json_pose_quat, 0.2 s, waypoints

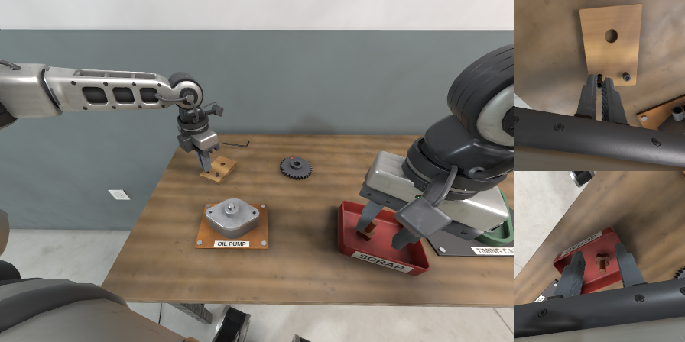R 306 -114 951, 0 0 -100, 26 96 0, 40. L 432 289 865, 1 0 -100, -44 -90 0, 9. Base. Head 19 44. Camera 118 26 1210, 68 23 -70, 32 -95 0
{"right": {"position": [0.306, -0.114, 0.951], "rotation": [0.001, -0.133, -0.991, 0.000], "gripper": 0.040}, "left": {"position": [0.432, 0.289, 0.865], "rotation": [0.001, -0.975, 0.224, -0.003], "gripper": 0.009}, "base": [0.000, 0.000, 0.000], "head": [0.326, 0.769]}

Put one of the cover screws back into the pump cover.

{"left": {"position": [0.432, 0.289, 0.889], "rotation": [0.002, -0.975, 0.224, -0.002], "gripper": 0.000}}
